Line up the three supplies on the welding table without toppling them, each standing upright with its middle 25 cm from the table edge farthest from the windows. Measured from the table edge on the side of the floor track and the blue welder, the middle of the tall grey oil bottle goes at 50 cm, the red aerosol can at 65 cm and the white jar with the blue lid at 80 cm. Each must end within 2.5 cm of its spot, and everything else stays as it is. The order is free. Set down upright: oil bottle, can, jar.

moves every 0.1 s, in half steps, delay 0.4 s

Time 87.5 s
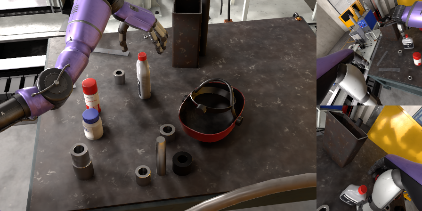C544 R474758611500600500599500511124t527507718i537656719m507657719r478658712l453658690e403716491 L313685599500600500439500421168t526519716i537318718m507317719r478316713l451319680e186649620

R495576496t500510500i500488500m500488500r500488500l500490500e478526518
R496560498t500509500i500488500m500487500r500488500l500489500e474520523
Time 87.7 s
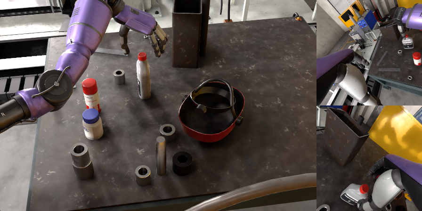C544 R474764611500600500599500511105t527516718i537646719m507648719r478648712l453648693e403718491 L313685599500600500439500421168t526519716i537318718m507317719r478316713l451319680e186649620

R496552498t500510500i500488500m500487500r500488500l500488500e471514526
R498542497t500510500i500488500m500487500r500488500l500489500
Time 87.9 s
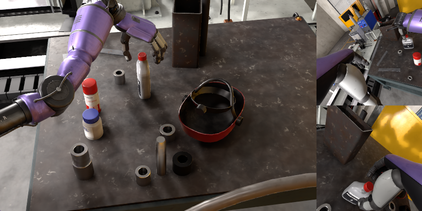C544 R474774611500600499599500511092t526521718i537638719m507641720r478641713l452645691e403723490 L313685599500600500439500421168t526519716i537318718m507317719r478316713l451319680e186649620

R495532496t500510500i500488500m500487500r500488500l500489500
R496516498t500511500i500494500m500488500r500488500l500488500
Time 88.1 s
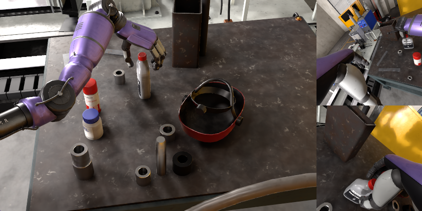C544 R474782611500600500599500511078t526528718i537630719m507633720r478633713l452637691e404728489 L313685599500600500439500421168t526519716i537318718m507317719r478316713l451319680e186649620

Rt500500499i500499500m500499500r500494500l500492500
Rt501510498i499496499m500499498
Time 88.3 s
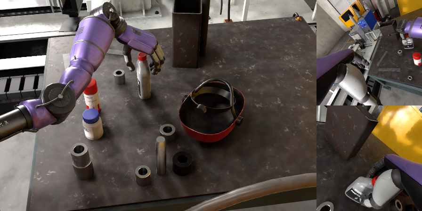C544 R475788611500600499599500511063t526534718i537622719m507624720r478625713l452630691e403731488 L313685599500600500439500421168t526519716i537318718m507317719r478316713l451319680e186649620

R495504496t501519496i499492498m501497497r500498500
Rt502524495i499488497m501494497r500497499
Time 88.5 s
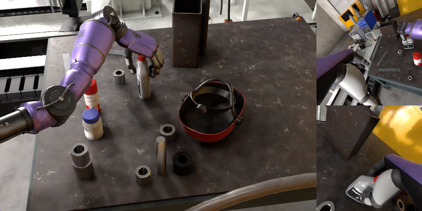C544 R475791611500600500599500511054t526538718i537617720m507618720r478617713l452623691e403733488 L313685599500600500439500421168t526519716i537318718m507317719r478316713l451319680e186649620

hold
R496500498t501524495i500485496m500490497l500497500
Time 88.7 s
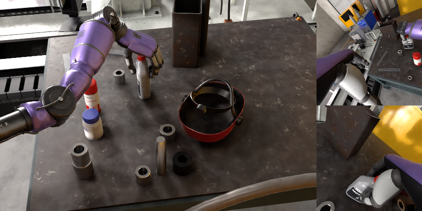C544 R475791611500600500599500511055t526537718i537617720m507618720r478613713l452617691e403733488 L313685599500600500439500421168t526519716i537318718m507317719r478316713l451319680e186649620

R496492498
R495476499500498500500m500491498
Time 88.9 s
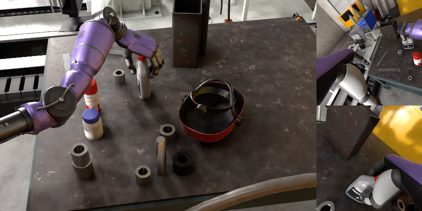C544 R475791611500600500599500511052t526540717i537618720m507619719r478614713l452617691e403733488 L313685599500600500439500421168t526519716i537318718m507317719r478316713l451319680e186649620

R490450499500496500500
R487422498500494500500
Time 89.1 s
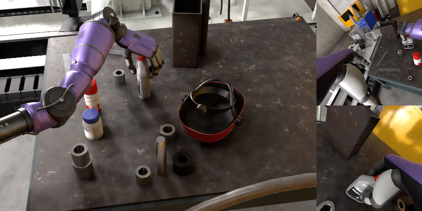C544 R475791611500600500599500511052t527540717i537618720m507618719r478614713l452616691e403734487 L313685599500600500439500421168t526519716i537318718m507317719r478316713l451319680e186649620

R473400497500490500500
R453398500500486500500
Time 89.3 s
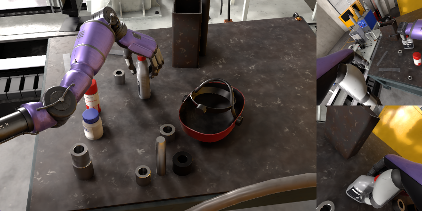C544 R474791611500600500599500511052t527540717i537617720m507618719r478613713l452614691e403733488 L313685599500600500439500421168t526519716i537318718m507317719r478316713l451319680e186649620

R433414505499482503500e491470512
R414438507498476504500e490482515
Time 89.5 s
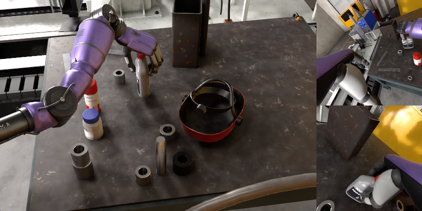C544 R474786611500600500599500513052t527540718i537617720m507618720r478613713l452614691e404733487 L314685599500600500439500421168t526519716i537318718m507317719r478316713l451319680e186649620

R404460506498474504500e489498513
R397476507498474504500e487506513
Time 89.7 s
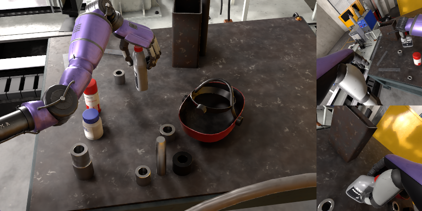C544 R470776611501600501598499517052t527540718i537617720m507618720r478613713l452614691e406730486 L313685599500600500439500421168t526519716i537318718m507317719r478316713l451319680e186649619

R395490507496472505500e484512516
R395500507494472506500e483514515
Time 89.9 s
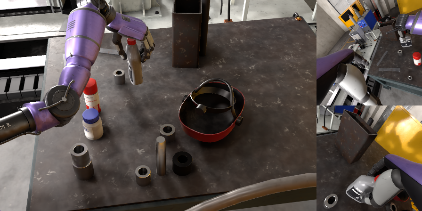C544 R462768612502600501597498525052t527540718i537617720m507618720r478613713l452614691e408729484 L313685599500600500439500421168t526519716i537318718m507317719r478316713l451319680e186649620

R397510507495472508500e481520516
R402516507497474507500e480524514
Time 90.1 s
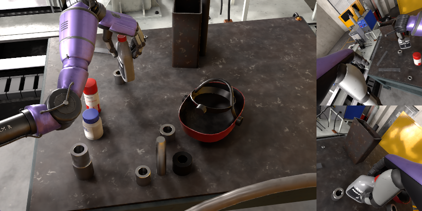C544 R451765613503600502594497535052t527540718i537617720m507618720r478613713l452614691e409731482 L313685599500600500439500421168t526519716i537318718m507317719r478316713l451319680e186649620

R410526505497476507500e481528511
R421532505499480505500e483528510
